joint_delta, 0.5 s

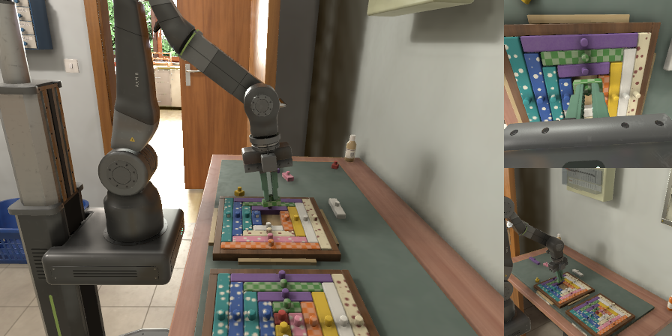R joints 1 14 111 1 46 86, 413 -67 85, 15 1 -99, 99 6 15, 10. Torso joints 501. Base. Camera 326 -777 427, 5 93 -36, 100 -4 4

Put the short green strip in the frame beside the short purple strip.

R512505506497485527498
